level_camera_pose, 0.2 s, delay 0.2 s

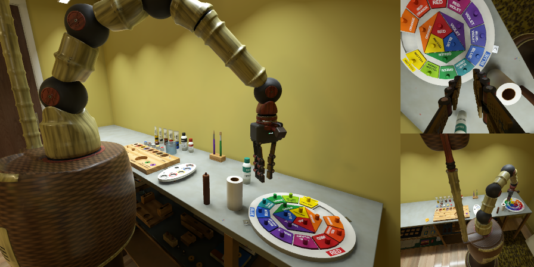R 211 306 619, 2 100 0, -97 2 -23, 24. Base. Camera 446, -1 25 97, 100 3 0
R553577405502600500403502477024 B500500500

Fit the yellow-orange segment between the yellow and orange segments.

R532573426500600501405500467024
